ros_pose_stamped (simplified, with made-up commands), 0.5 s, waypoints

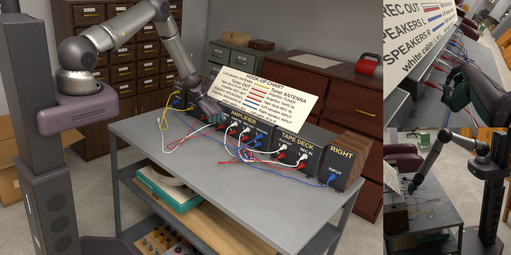R 642 -89 66, 26 0 -97, 0 -100 0, 1, tips 18 34 107, 20 55 108, 6 45 63, -10 43 56, -22 42 51. Base. Camera -348 -902 697, 64 62 -46, 72 -69 6
pose: {position: {x: 0.6419, y: -0.0893, z: 0.0662}, orientation: {x: -0.991, y: 0.000, z: -0.132, w: 0.001}}
gripper: {position: 0.0012}
thumb: {thumb_x: 0.0178, thumb_y: 0.0342, thumb_z: 0.1072}
index: {index_x: 0.0205, index_y: 0.0555, index_z: 0.1082}
middle: {middle_x: 0.0062, middle_y: 0.0453, middle_z: 0.0628}
ring: {ring_x: -0.0101, ring_y: 0.0431, ring_z: 0.0560}
little: {little_x: -0.0221, little_y: 0.0417, little_z: 0.0511}
base: {forward: 0.0000, left: 0.0000, turn_left: 0.000}

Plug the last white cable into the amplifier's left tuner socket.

pose: {position: {x: 0.6716, y: -0.0923, z: 0.0681}, orientation: {x: -0.995, y: 0.019, z: -0.098, w: -0.002}}
gripper: {position: 0.0001}
thumb: {thumb_x: 0.0183, thumb_y: 0.0425, thumb_z: 0.1034}
index: {index_x: 0.0207, index_y: 0.0472, index_z: 0.1032}
middle: {middle_x: 0.0062, middle_y: 0.0454, middle_z: 0.0628}
ring: {ring_x: -0.0102, ring_y: 0.0433, ring_z: 0.0557}
little: {little_x: -0.0217, little_y: 0.0417, little_z: 0.0515}
base: {forward: 0.0001, left: 0.0001, turn_left: 0.000}
